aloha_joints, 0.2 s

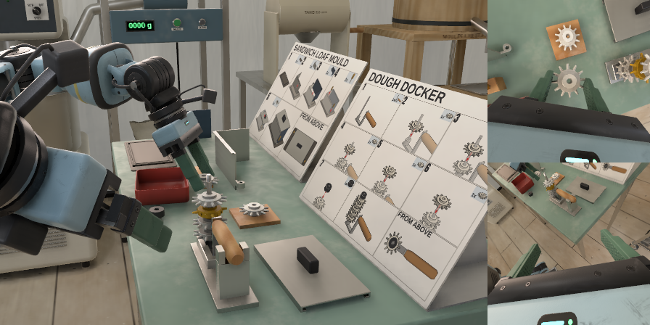R joints 102 35 -33 120 -89 88 10, 466 -84 235, 26 71 -65, 92 -38 -5, 110. L joints -15 100 50 112 -90 65 18, 520 428 81, 44 -11 -89, -23 -97 1, 55. Torso joints 344. Camera 589 -498 434, 1 94 -33, 100 -1 -1
[-0.255, 1.742, 0.880, 1.952, -1.563, 1.133, 0.306, 0.50, 1.773, 0.615, -0.572, 2.096, -1.555, 1.540, 0.182, 1.00, 0.344]

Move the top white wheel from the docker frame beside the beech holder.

[-0.309, 1.721, 0.820, 1.958, -1.632, 1.039, 0.321, 0.42, 1.773, 0.615, -0.572, 2.096, -1.555, 1.540, 0.182, 1.00, 0.344]
